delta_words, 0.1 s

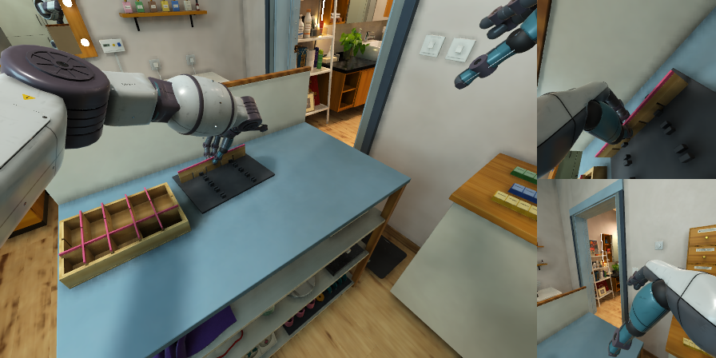R 344 70 417, -30 69 66, 57 -42 70, 119, tips 21 -14 152, 30 130 154, 6 130 155. L -208 493 727, -36 91 -21, 64 8 -76, 0, tips 21 -49 153, 30 -68 154, 6 -69 155. Base. Camera 1398, 0 63 77, 100 0 0

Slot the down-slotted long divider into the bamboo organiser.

Rt500500500i500500500m500500500 L up 3 open 1t502481493i499510496m500507497 B500500500
